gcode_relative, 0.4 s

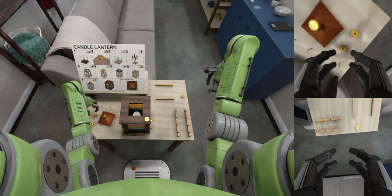R 494 -348 1092, 0 0 -100, 100 -8 0, 32, tips 18 -24 147, 18 24 147, -18 24 147, -18 -24 147. L 465 373 864, 0 0 -100, -50 86 0, 35, tips 18 26 147, 18 -25 147, -18 -25 147, -18 26 147. Base. Camera 101 0 1659, 50 0 -87, 0 -100 0

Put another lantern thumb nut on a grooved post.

T2 G91 G1 X1.4 Y0.2 Z-12.2 A0.0 B0.0 C0.0 S35.2
